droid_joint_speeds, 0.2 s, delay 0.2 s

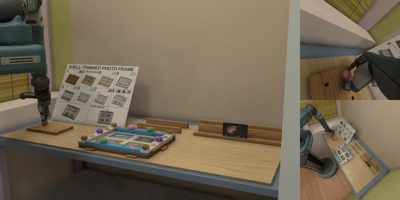R joints -59 74 94 -25 -2, 333 487 838, 1 -1 -100, 49 87 0, 24, tips 15 19 124, 15 74 125, 7 44 74. Torso joints 845. Base. Camera -268 -1136 1259, 60 78 -19, 79 -61 -1

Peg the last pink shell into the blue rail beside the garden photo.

[0.00, 0.00, 0.00, 0.00, 0.00, 0.84, 0.001, 0.007, 0.000, 0.000, -0.014, 0.000, 0.000, 0.000, 0.000, 0.000, 0.000, 0.000, 0.00]
